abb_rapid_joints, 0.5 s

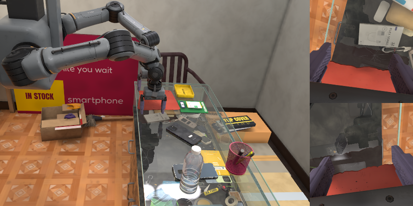R joints 109 0 -125 78 -61 25 73, 534 -7 1003, 0 -1 -100, -100 -10 0, 94. L joints 105 34 -117 93 -72 11 68, 528 229 1003, 0 1 -100, 98 18 0, 94. Torso joints 462. Base. Camera 382 -1169 1723, 12 86 -50, 99 -8 9
T_ROB_R: MoveAbsJ [109.0,0.1,-124.6,78.1,-60.6,25.2,73.1], vmax, fine, tool0;
T_ROB_R: g_MoveTo 94.0;
T_ROB_L: MoveAbsJ [105.2,34.3,-116.6,92.6,-72.2,11.5,67.6], vmax, fine, tool0;
T_ROB_L: g_MoveTo 94.0;
Set_torso [461.8];
Set_base [0.0,0.0,0.0];

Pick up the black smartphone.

T_ROB_R: MoveAbsJ [109.0,0.4,-124.2,78.5,-60.1,25.0,73.1], vmax, fine, tool0;
T_ROB_L: MoveAbsJ [105.1,34.1,-116.3,92.4,-72.0,11.8,68.2], vmax, fine, tool0;
Set_base [-0.2,5.4,1.3];
